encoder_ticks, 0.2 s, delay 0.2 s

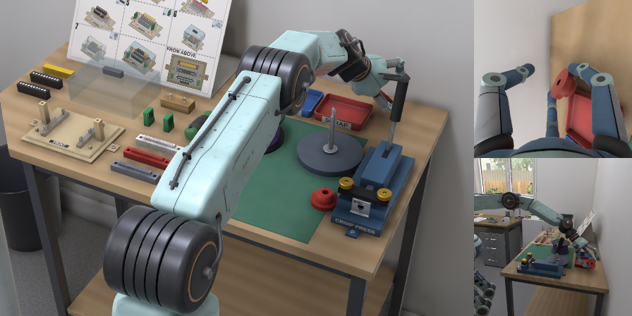R joints 22 69 42 -43 25 -109, 751 -391 66, 51 -53 -68, -32 62 -72, 61, tips 0 -41 147, 33 17 150, -33 16 150. Torso joints 283. Base. Camera -693 -142 1024, 78 5 -63, 6 -100 0
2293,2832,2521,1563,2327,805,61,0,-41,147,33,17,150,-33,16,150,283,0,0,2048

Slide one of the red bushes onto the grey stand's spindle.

2222,2687,2732,1284,2376,1123,46,0,-41,147,24,15,148,-23,15,149,283,0,0,2048
